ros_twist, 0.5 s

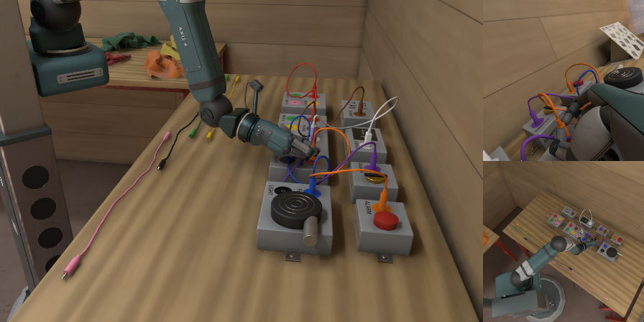R 359 -615 72, 81 -44 -39, -45 -89 7, 1, tips 19 36 106, 19 58 107, 6 45 63. Base. Camera -281 -1176 481, 55 70 -46, 79 -62 0

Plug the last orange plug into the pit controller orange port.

twist: {linear: {x: 0.002, y: 0.003, z: -0.013}, angular: {x: 0.00, y: 0.00, z: 0.00}}
gripper: {position: 0.000}
thumb: {thumb_x: 0.001, thumb_y: 0.012, thumb_z: -0.008}
index: {index_x: 0.003, index_y: -0.012, index_z: -0.009}
middle: {middle_x: 0.000, middle_y: 0.000, middle_z: 0.000}
cmd_vel: {linear: {x: 0.000, y: 0.000}, angular: {z: 0.000}}
